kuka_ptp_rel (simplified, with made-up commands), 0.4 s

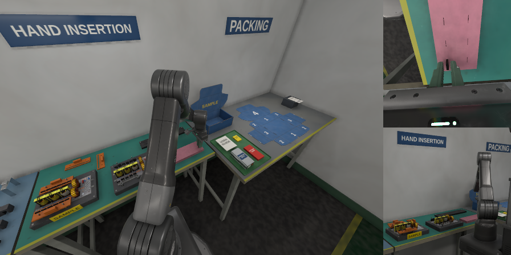R joints 43 50 78 0 51 -132, 419 -423 51, 0 0 -100, 100 -1 0, 13. Torso joints 447. Base. Camera -95 -47 701, 67 -41 -62, -52 -85 0

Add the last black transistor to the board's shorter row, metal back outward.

PTP_REL {A1 -0.06, A2 0.26, A3 0.08, A4 0.00, A5 -0.34, A6 0.06}
